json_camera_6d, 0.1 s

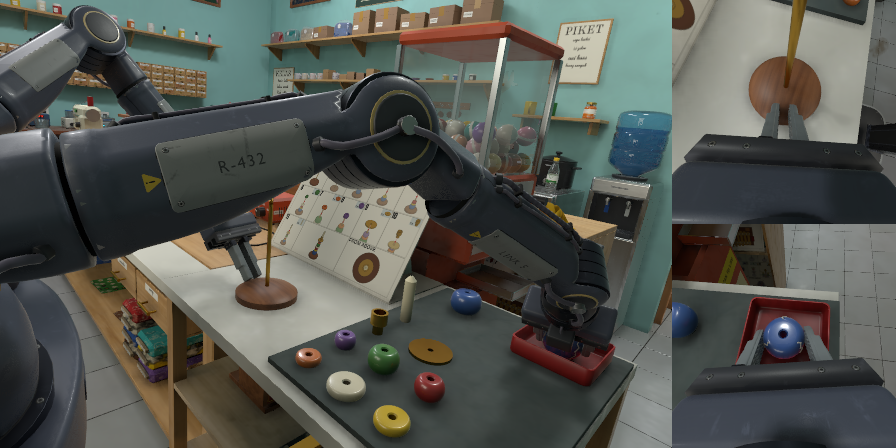R 364 186 660, 36 57 74, 80 22 -55, 55. L -170 98 824, 45 88 -16, -59 16 -79, 13. Base. Camera 355, 9 -96 -26
{"right": {"position": [0.364, 0.186, 0.660], "rotation": [0.478, -0.794, 0.376, 0.803, 0.221, -0.554], "gripper": 0.055}, "left": {"position": [-0.170, 0.098, 0.824], "rotation": [0.665, -0.456, -0.592, -0.593, 0.160, -0.789], "gripper": 0.013}, "base": [0.000, 0.000, 0.000]}

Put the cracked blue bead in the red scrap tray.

{"right": {"position": [0.364, 0.190, 0.661], "rotation": [0.478, -0.794, 0.376, 0.803, 0.222, -0.553], "gripper": 0.050}, "left": {"position": [-0.171, 0.106, 0.826], "rotation": [0.669, -0.450, -0.592, -0.592, 0.159, -0.790], "gripper": 0.013}, "base": [0.000, 0.000, 0.000]}
